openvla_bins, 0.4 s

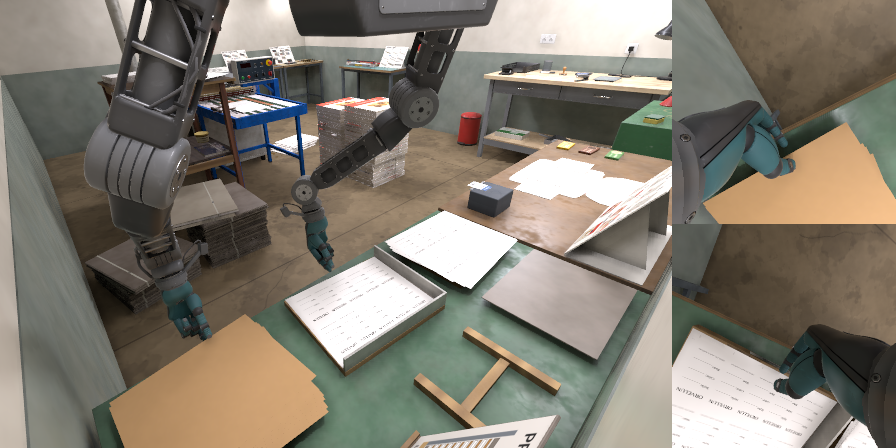R -19 117 959, 51 81 -29, -21 45 87, 4, tips 15 33 124, 16 60 125, 6 44 74, -10 40 66. L -297 255 784, 60 77 -23, 41 -54 -73, 12, tips 15 -28 124, 15 -66 125, 6 -44 74, -10 -40 66. Base. Camera 1465, -4 -86 -51

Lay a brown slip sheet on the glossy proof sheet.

120 123 137 128 128 128 11 128 128 128 128 128 128 128 128 128 128 128 128 99 140 111 128 128 128 34 128 128 128 128 128 128 128 128 128 128 128 128 128 128 128
